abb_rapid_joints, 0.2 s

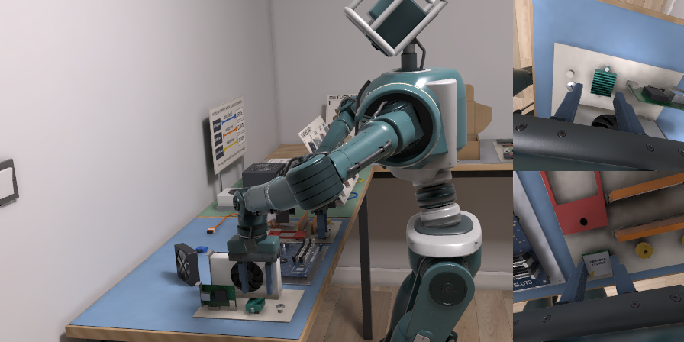R joints 72 56 -109 127 -121 70 -102, 300 -208 22, 0 0 -100, -1 -100 0, 35. L joints 71 67 -96 116 -108 72 -38, 369 289 55, 0 -1 -100, 100 -1 0, 48. Torso joints 459. Base. Camera -23 1584 638, 27 -94 -22, -96 -26 -8
T_ROB_R: MoveAbsJ [71.8,56.3,-109.5,127.1,-120.5,70.1,-101.5], vmax, fine, tool0;
T_ROB_R: g_MoveTo 34.8;
T_ROB_L: MoveAbsJ [70.5,66.8,-95.9,116.3,-107.7,72.0,-38.1], vmax, fine, tool0;
T_ROB_L: g_MoveTo 47.7;
Set_torso [458.6];
Set_base [0.0,0.0,0.0];

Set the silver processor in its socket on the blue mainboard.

T_ROB_R: MoveAbsJ [73.6,56.6,-108.2,128.7,-118.1,72.0,-101.5], vmax, fine, tool0;
T_ROB_R: g_MoveTo 29.2;
Set_base [-0.3,-0.1,0.0];
